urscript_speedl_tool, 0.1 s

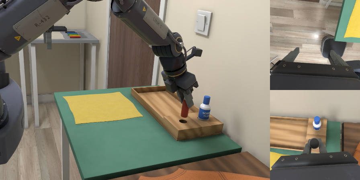R 197 342 822, 42 87 27, 54 0 -84, 22. L -372 275 1217, 0 100 0, 39 0 -92, 110. Base. Camera 455, 3 36 93, 100 -8 0

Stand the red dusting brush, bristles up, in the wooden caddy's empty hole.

speedl(in_tool([-0.037, -0.012, 0.066, 0.00, 0.00, 0.00]), a=5) # right
rq_move(255) # right
speedl(in_tool([0.000, 0.000, 0.000, 0.00, 0.00, 0.00]), a=5) # left
rq_move(0) # left
set_base([0.000, 0.000, 0.00])
